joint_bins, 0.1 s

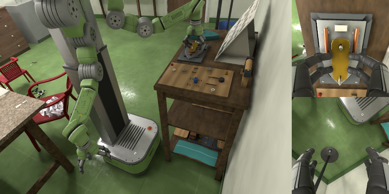R joints 68 -36 42 76 150 98 29, 176 -429 690, 0 0 -100, 60 80 0, 126, tips 18 -74 147, 18 74 147, -18 74 147, -18 -74 147. L joints 32 -19 69 60 124 142 -87, 418 404 899, 0 0 -100, 100 1 0, 34, tips 19 25 130, 18 -25 129, -18 -25 130, -18 25 130. Torso joints 734. Base. Camera 692 -651 1483, -42 61 -67, 88 45 -14

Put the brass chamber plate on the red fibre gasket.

128 128 128 128 128 128 128 255 128 128 128 128 128 128 128 128 128 128 128 128 128 129 127 128 129 127 129 38 128 128 128 128 128 128 128 128 128 128 128 128 128 128 128 128
